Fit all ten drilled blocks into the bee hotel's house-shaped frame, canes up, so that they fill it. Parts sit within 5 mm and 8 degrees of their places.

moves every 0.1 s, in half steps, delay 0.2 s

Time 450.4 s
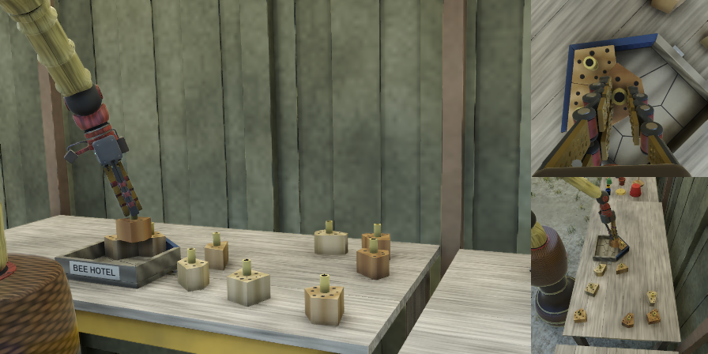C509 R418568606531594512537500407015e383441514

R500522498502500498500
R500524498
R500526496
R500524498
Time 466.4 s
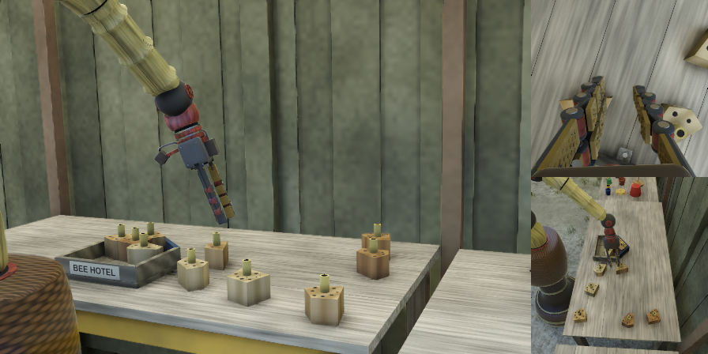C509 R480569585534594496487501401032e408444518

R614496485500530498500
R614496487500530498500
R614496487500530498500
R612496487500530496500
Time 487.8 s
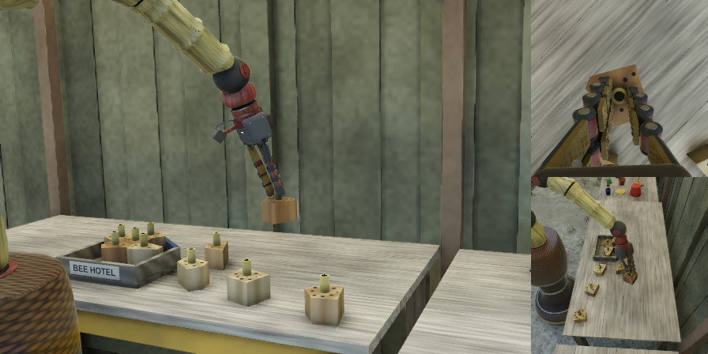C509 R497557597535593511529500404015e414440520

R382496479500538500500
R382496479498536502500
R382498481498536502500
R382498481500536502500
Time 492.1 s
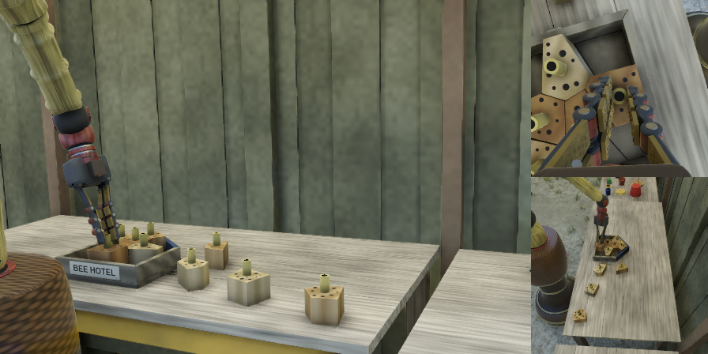C509 R408580584528594478437500422015e381442524

hold
hold
hold
R502498498
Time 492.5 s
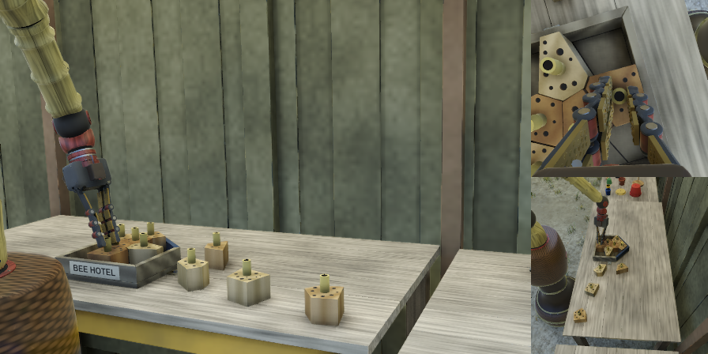C509 R408581584528594478437500422015e381442524

R502498498500500500516
hold
hold
hold
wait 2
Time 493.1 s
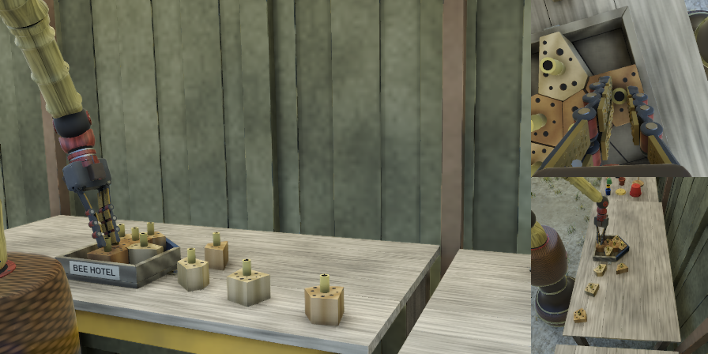C509 R408581584527594478437500422015e382443524

hold
hold
R500490498
R500478498
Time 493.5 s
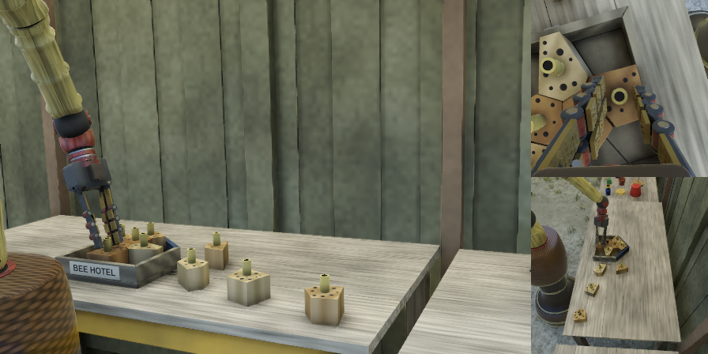C509 R408581584528594478437500422031e382443524

R508458496
R522438490
R546434481
R574450473500498502500
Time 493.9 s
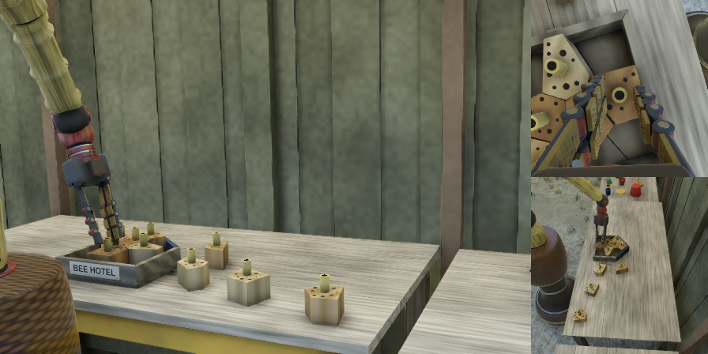C509 R408576584528594478437500422031e382439520

R594472465500498502500
R602486465
R602492463502498500500
R600498463502496500500
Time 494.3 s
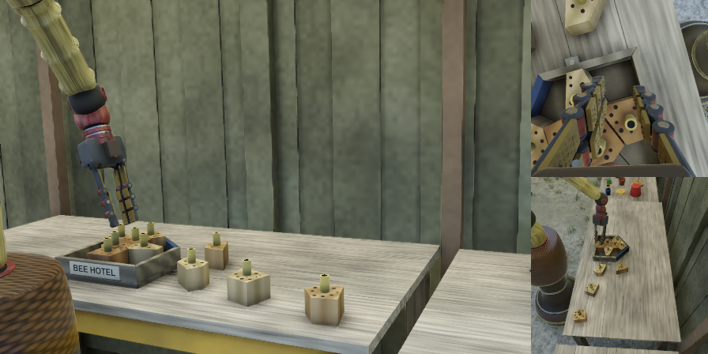C509 R426567577526594479438500421031e387435513

R600502461502496500500
R600506463500496500500
R592514467500496500500
R578524473
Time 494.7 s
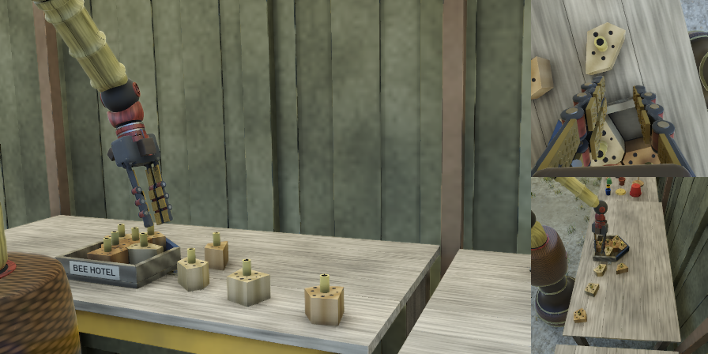C509 R443567571526595481440500420031e394435511

R552530481502498500500
R526528488
R506518496
R498506498
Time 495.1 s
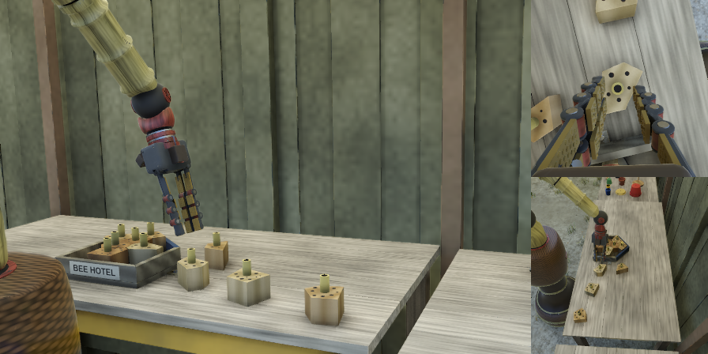C509 R458573566525595482441500419031e399437512

hold
hold
hold
hold
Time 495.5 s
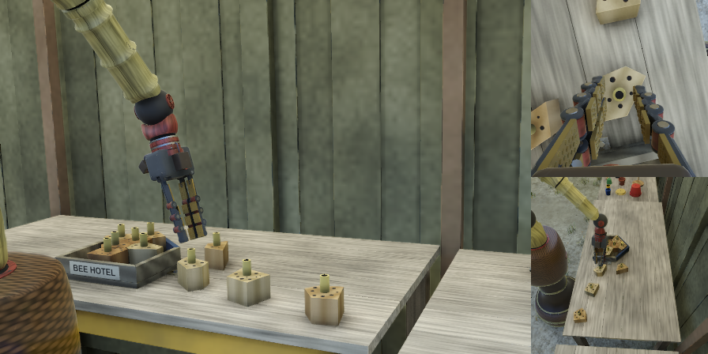C509 R458574566525595482441500419031e400438512

hold
hold
R498498498
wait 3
R498508500
R498520500
R500534500
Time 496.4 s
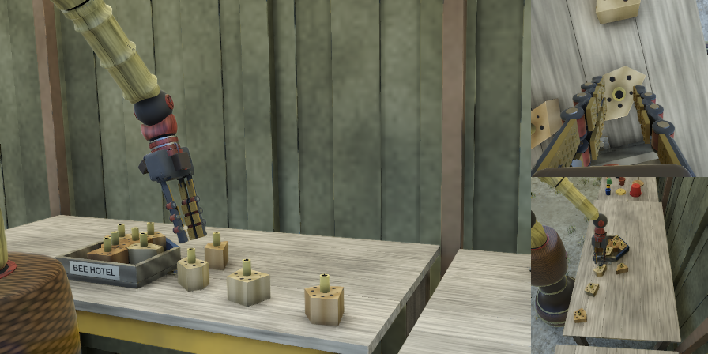C509 R458575566525595482441501419031e400438513

R500540498
R500534498
R500522498
hold
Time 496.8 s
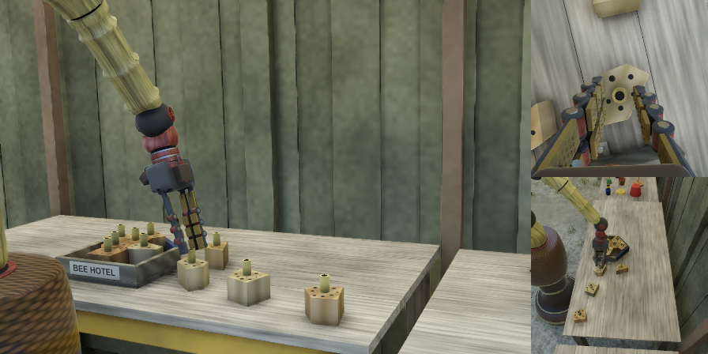C509 R458583566525595482441500419031e402442517

hold
R498496498
hold
hold
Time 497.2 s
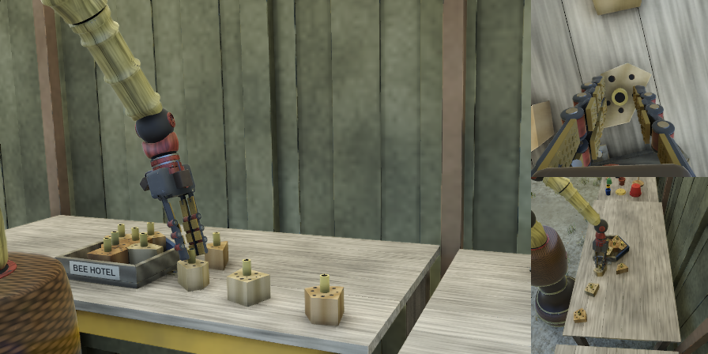C509 R458584566525595482441500419031e402442517

R500498498500500498468
hold
hold
R498496500
hold
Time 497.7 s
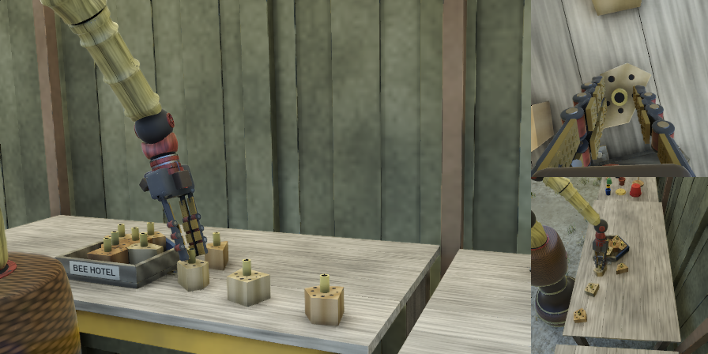C509 R458584566526595482441501419031e402443517

hold
hold
hold
hold
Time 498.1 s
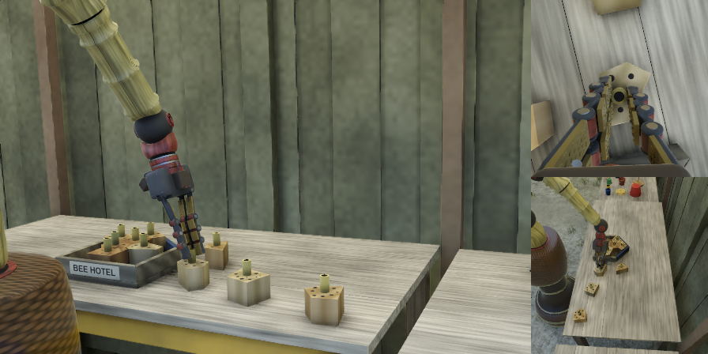C509 R458584567526595482441501419016e402443517

hold
R500494498
R500490498e498504496
R500484498500496500500
R498476496500490500500
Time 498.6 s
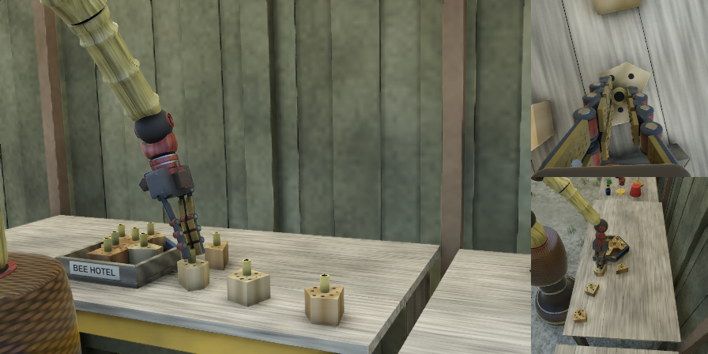C509 R458584567526595482441501419015e402442517

R498466500500476500500
R498464502500458500500
R496466504500444502500
R496464506500438502500
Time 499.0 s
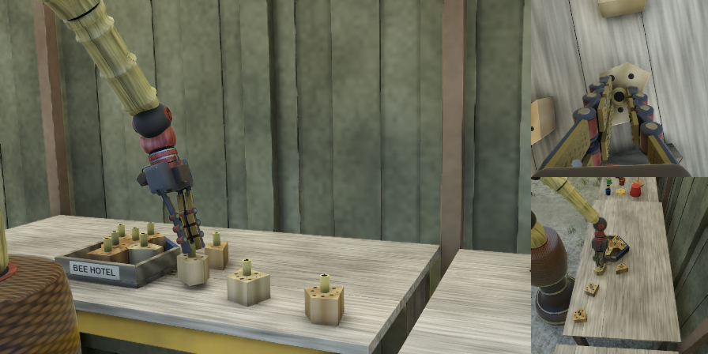C509 R458579567528595485451501413015e399439512

R494466510500438500500
R492468512500438500500
R490470516500436500500
R488472518500436500500
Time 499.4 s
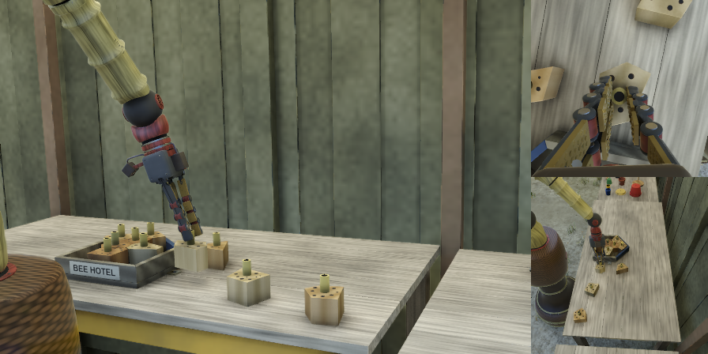C509 R457573568532595498492501400015e395434505

R486476520498436500500
R486478522498436502500
R486480524500436502500
R484484526500436502500
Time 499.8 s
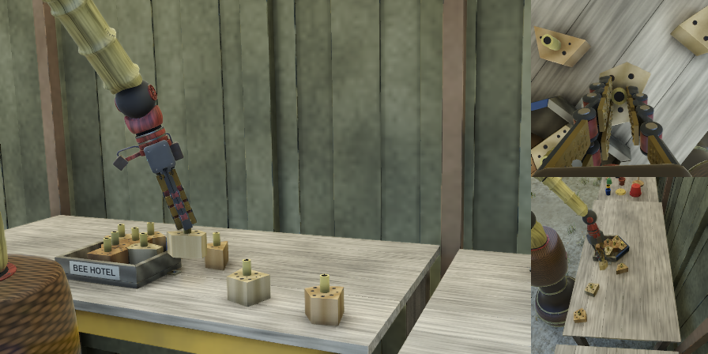C509 R454568573530595511536500407015e393430501

R482488526500436500500
R482488528502436500500
R480492526502436500500
R482490528502434500500
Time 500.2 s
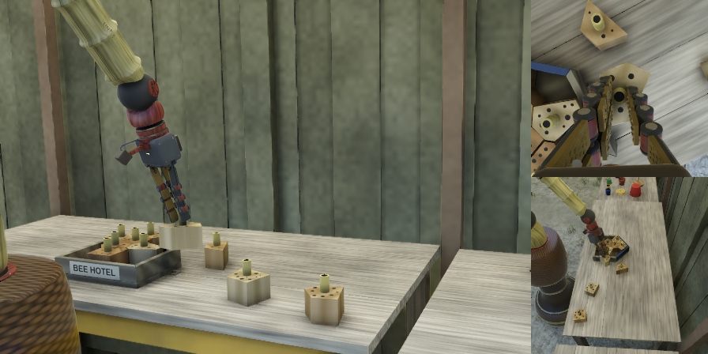C509 R451566578522595522572500431015e394427501

R480494526500434500500
R482494528500434500500
R480496526500436500500
R480496528502436500500
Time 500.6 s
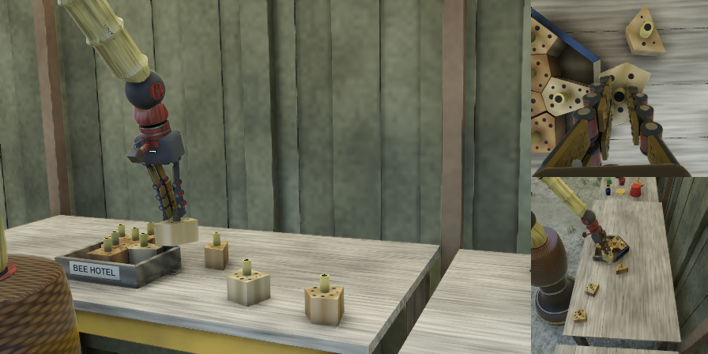C509 R447565584510595530595500469015e396428502

R480498526502434500500
R480496526502434500500
R480498526500436500500
R482496526500436500500
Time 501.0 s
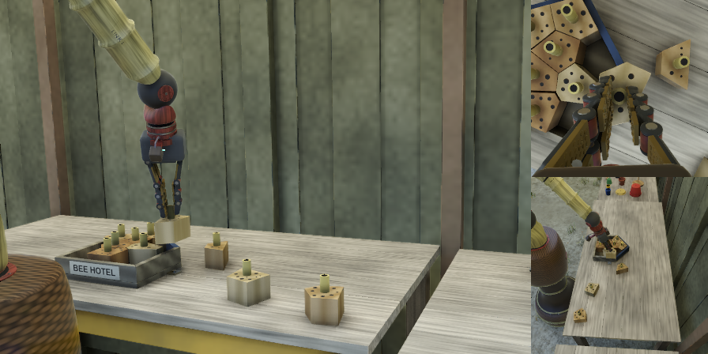C509 R444565590496595531599499514015e399431505

R482498526502436500500
R480498526502436500500
R480498524502440500500
R482498524502446500500
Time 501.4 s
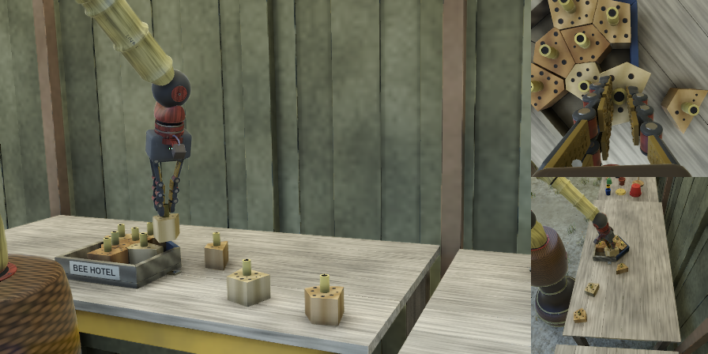C509 R440565596483595526583500555015e403435512

R484500522502460500500
R486504518500478500500
R490506512
R494504504
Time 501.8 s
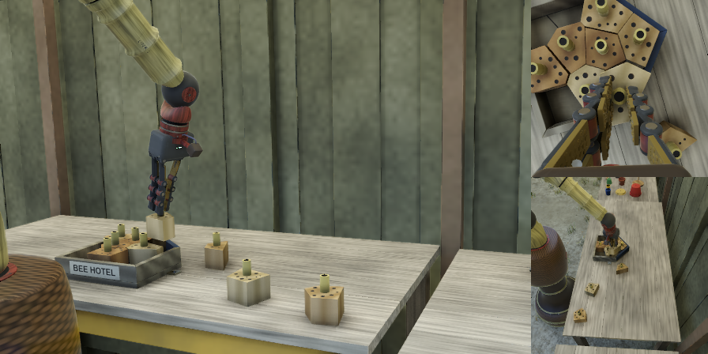C509 R437566601475595519560499580015e406438518

R498502498
R500500496502500500500
hold
hold
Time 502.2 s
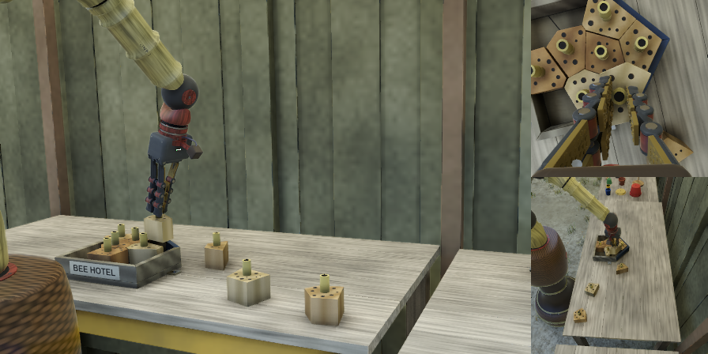C509 R436567602475595519559499581015e406438519

hold
R500500500
R502504500500502500500
R502508498
R500512498
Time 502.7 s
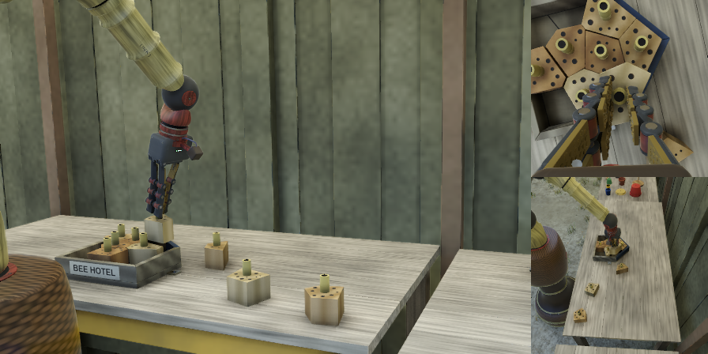C509 R436568602475595519559499581015e407439519

R498518498
R498522498
R500524498
R500524498
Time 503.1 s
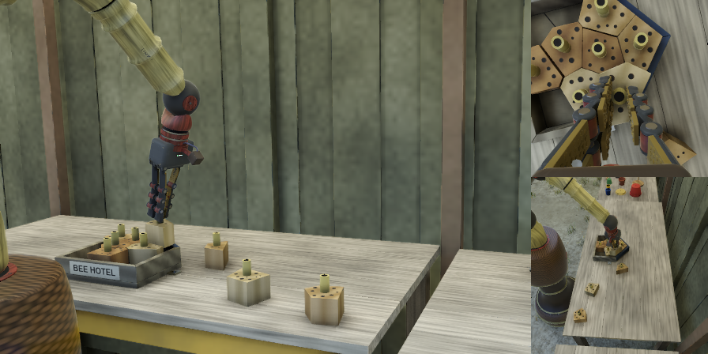C509 R436572602475595519560499580015e408440521

R500526498
R500524500
R500520500
R500516500
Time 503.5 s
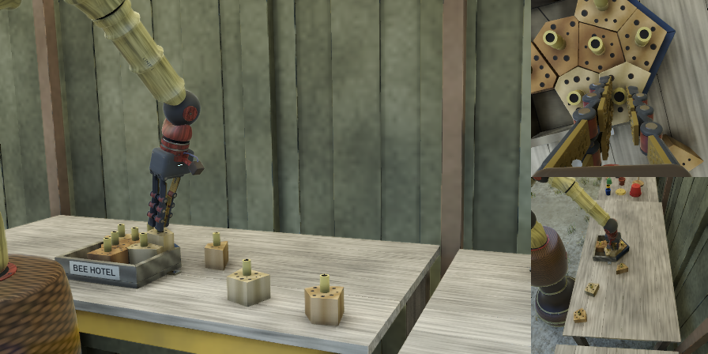C509 R436578602475595519559499580015e409443523

R500510498
R500506498
hold
hold
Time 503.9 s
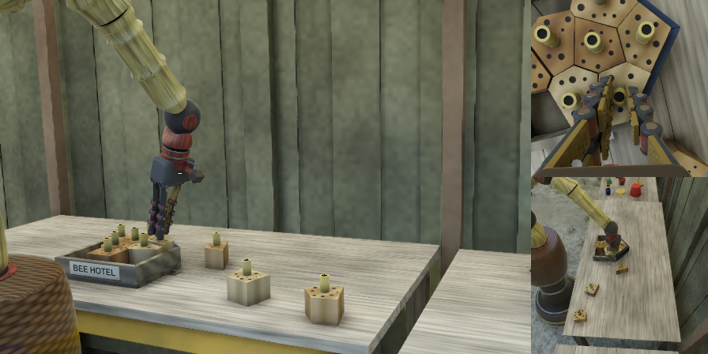C509 R436581602475595519559500580015e410445524

hold
R500498498500500500516
hold
hold
hold
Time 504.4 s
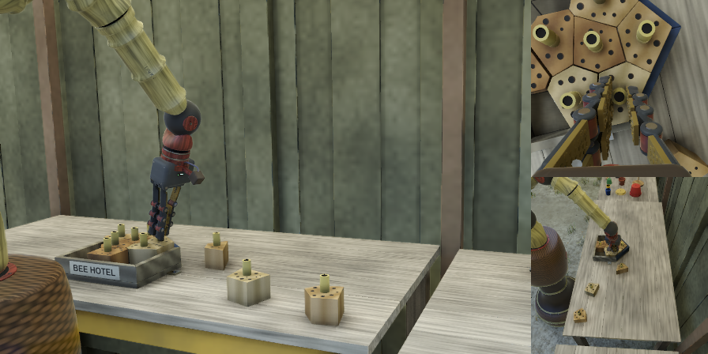C509 R436581602475595519559500580015e410445525

hold
R500498498
hold
hold
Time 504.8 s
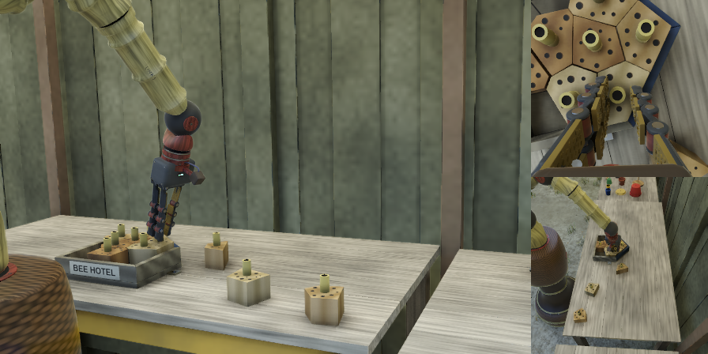C509 R437581602475595519559500580031e410445525

R498494498
R498482498
R500466496
R510446484500502500500
R524434468500506500500
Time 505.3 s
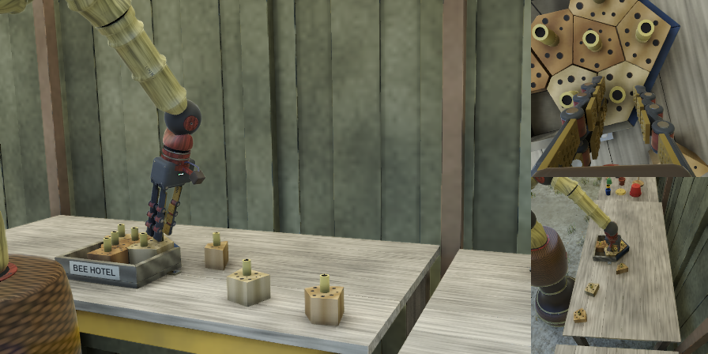C509 R437580602475595519560499580031e409443523

R547442443502518500500
R561464423500530500500
R571482413500538500500
R573488413498540500500
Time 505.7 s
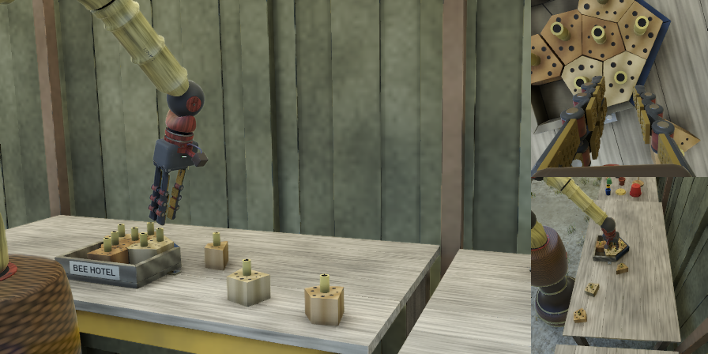C509 R443569594477595522566499575031e408437513

R573494413498542500500
R571496413498544500500
R571498411498544500500
R573498411498544498500
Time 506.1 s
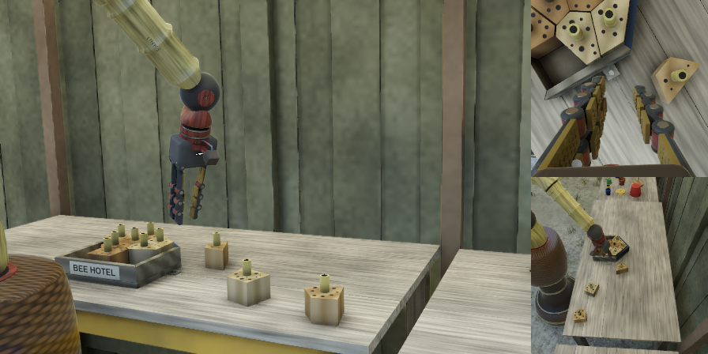C509 R460567575484594529586499550031e409434503

R573500411498542498500
R573504411498542500500
R573508413498544500500
R571512415498544498500
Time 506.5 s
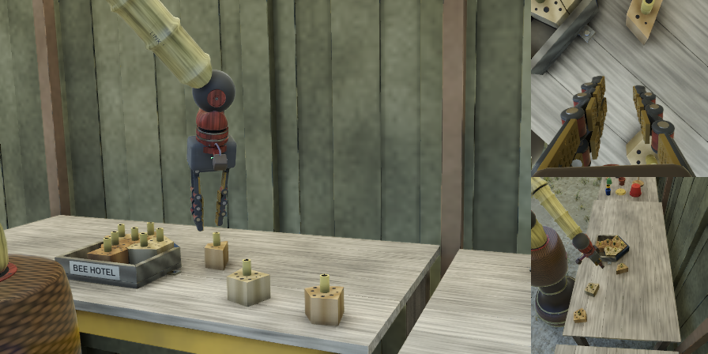C509 R475567557493595532597500523031e411433495

R559518425498540498500
R545524439498534500500
R528526464498522500500
R512524484498510498500
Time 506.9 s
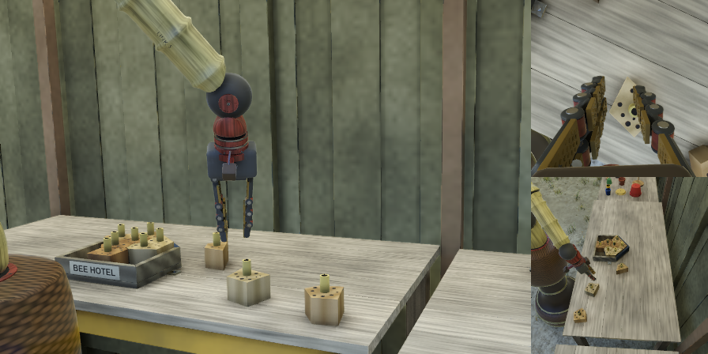C509 R486570543501595533600500498031e415434491

R502512496498504498500
hold
hold
hold
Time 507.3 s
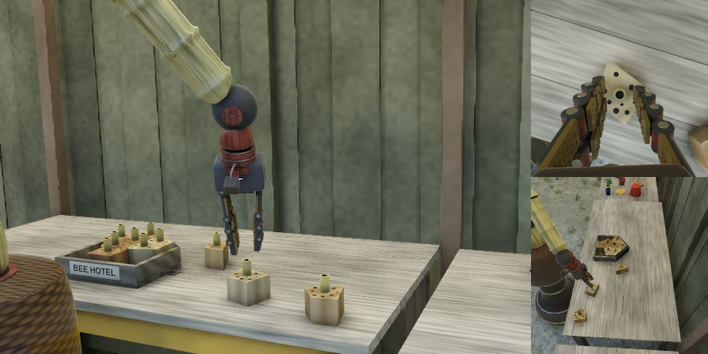C509 R489574540503595532600500490031e417435491

hold
R500508498
R500522498500500498500
R500536498
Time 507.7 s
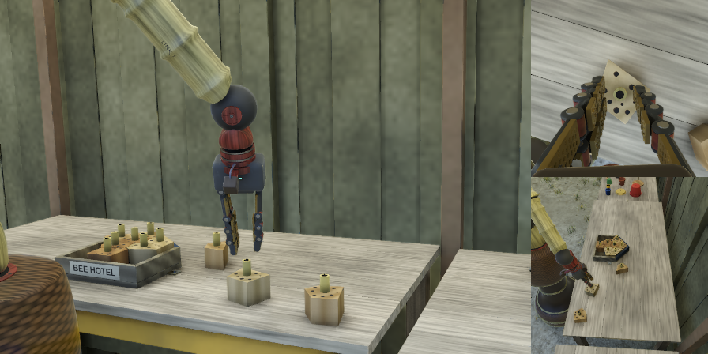C509 R489576540503595531600500491031e417436491

R500540498
R498532498
R498520498
R496508498
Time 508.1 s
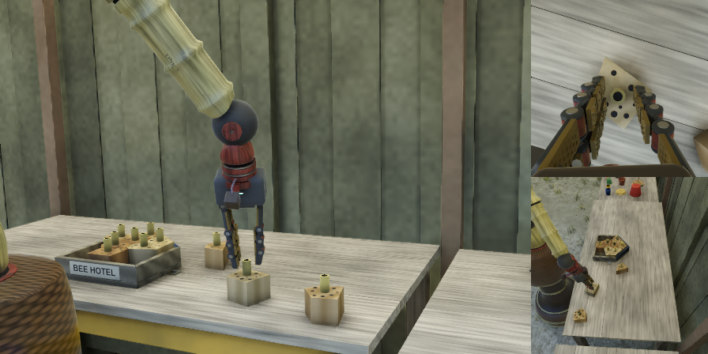C509 R490583540504595531600499491031e421440493

hold
hold
hold
hold
R498496498500500500469
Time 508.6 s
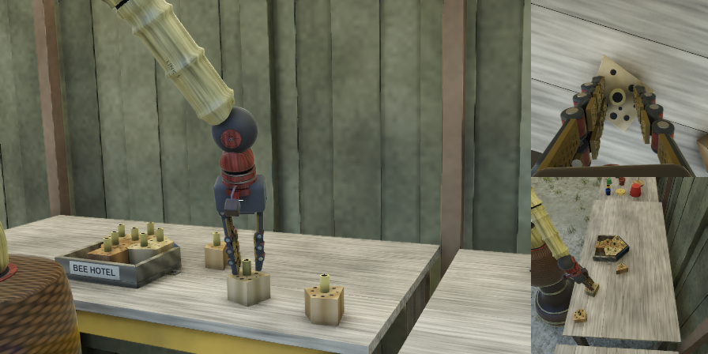C509 R490584539504595531600499490031e422440493

hold
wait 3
R498498500
hold
hold
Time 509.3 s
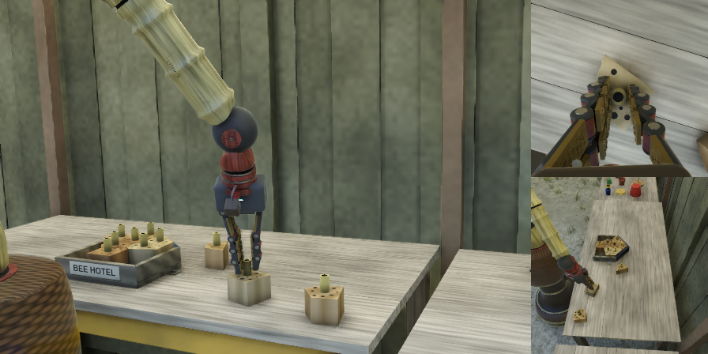C509 R490584539504595531600499490016e422440493

hold
hold
R498490498
R496476498500502500500
R486454504500510500500
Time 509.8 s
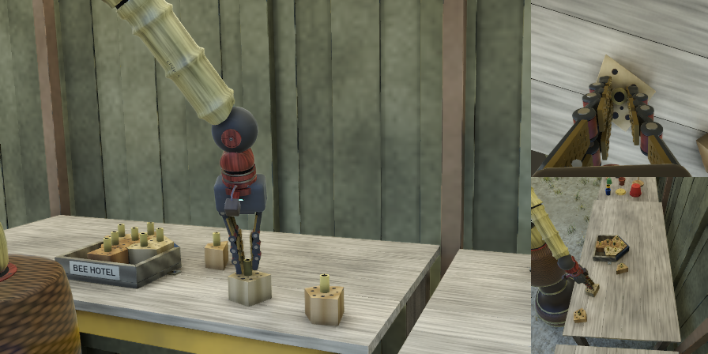C509 R490584540504595531600499490015e422440493

R466432516500524500500
R440426531500538500500
R419440543500548500500
R409464547500552500500
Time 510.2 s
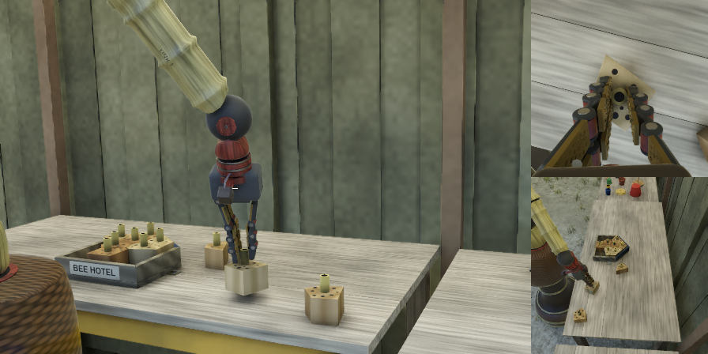C509 R486575542508595531598499479015e411432491

R415478547502548502500
R421486543502544502500
R428490537502540502500
R432494533502538502500
